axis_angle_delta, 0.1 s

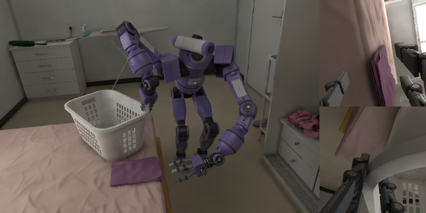R 278 -362 701, -50 -21 -84, 40 -92 -1, 23. L 657 -231 460, 15 -97 -17, 3 -17 99, 80. Camera 1687 -349 1375, -90 5 -43, 9 99 -7

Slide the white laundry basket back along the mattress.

right position: 0.1 -0.1 0.0; rotation: 0.81 0.43 0.41 1.2; gripper: 6.3
left position: 0.0 0.0 0.0
